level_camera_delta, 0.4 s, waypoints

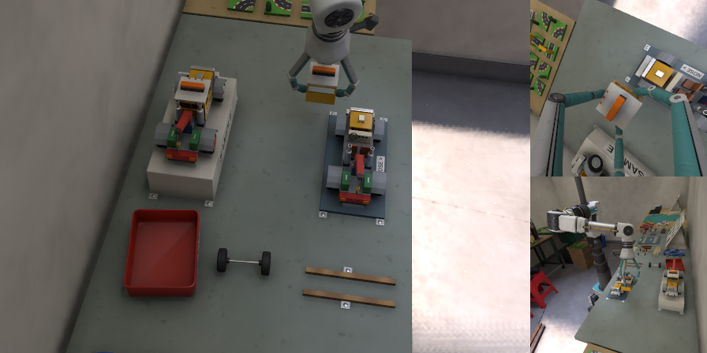R 143 893 937, 6 93 35, -13 36 -93, 58, tips 0 -32 198, 32 20 199, -31 19 199. Camera 1016, 3 79 61, 100 -3 0

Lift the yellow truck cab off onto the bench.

R445538583498500501485t500503499i469494492m530492492
